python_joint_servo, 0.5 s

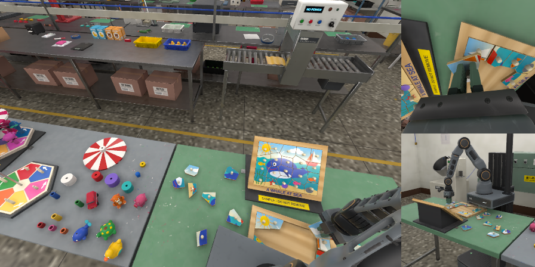R joints 33 27 134 0 19 27, 325 -175 81, 0 0 -100, -87 -50 0, 11. Torso joints 548. Base. Camera 13 197 775, 63 26 -74, 38 -92 0
arm.servo_j([0.583, 0.468, 2.341, -0.001, 0.329, 0.468])
arm.gripper.move(0.011)
torso.move(0.548)
base.move(0.000, 0.000, 0.000)

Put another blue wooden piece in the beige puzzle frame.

arm.servo_j([0.548, 0.482, 2.457, 0.006, 0.203, 1.107])
arm.gripper.move(0.000)
